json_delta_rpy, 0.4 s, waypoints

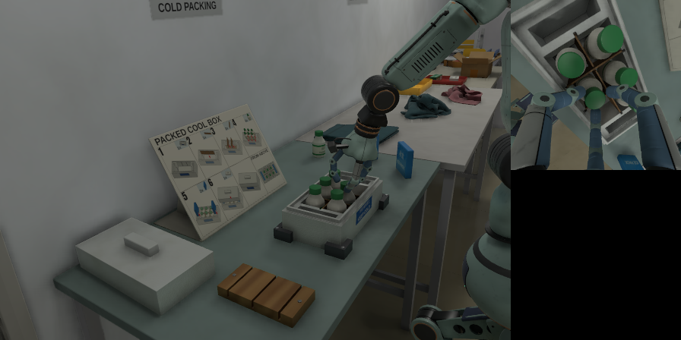R 336 96 122, 29 0 -96, 48 -86 15, 36, tips 0 -26 146, 23 13 146, -23 13 147. Base. Camera -36 1012 566, 55 -75 -38, -82 -57 -6

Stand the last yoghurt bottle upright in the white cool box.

{"arm": {"position": {"x": 23.3, "y": -35.1, "z": 33.0}, "rotation": {"roll": -0.5, "pitch": -0.6, "yaw": -3.1}, "grip": 0.31, "thumb": {"thumb_x": 0.0, "thumb_y": -4.2, "thumb_z": 0.0}, "index": {"index_x": 3.7, "index_y": 2.5, "index_z": 0.1}, "middle": {"middle_x": -3.3, "middle_y": 2.5, "middle_z": 0.1}}}
